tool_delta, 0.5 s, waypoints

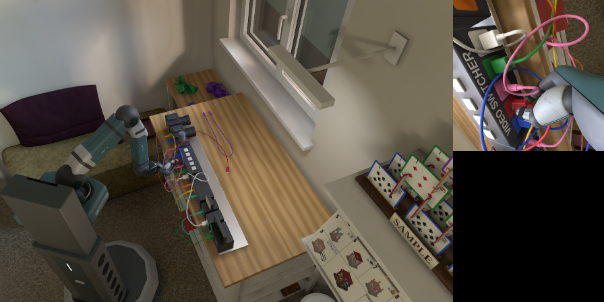R -217 1512 1248, 63 0 77, 10 99 -8, 0, tips 19 42 123, 17 62 126, 7 45 63. Base. Camera 2351, 3 75 66, 100 -4 0

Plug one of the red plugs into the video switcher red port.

R502498507500496494500t505516493i502481493m500500500 B500500500
